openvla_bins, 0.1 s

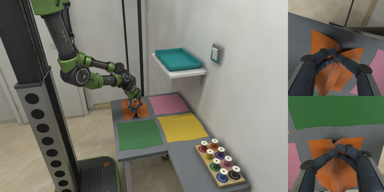R -59 89 1294, 3 87 50, -98 13 -16, 0, tips 0 -6 142, 12 8 144, -12 9 145. L -97 -5 1464, 3 87 50, 92 -22 32, 0, tips 0 6 142, 12 -8 144, -12 -8 144. Base. Camera 777, -3 -87 -50

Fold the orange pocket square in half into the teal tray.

128 128 128 128 128 128 0 128 128 128 128 128 128 128 128 128 128 128 128 128 128 128 0 128 128 128 128 128 128 128 128 128 128 128 128
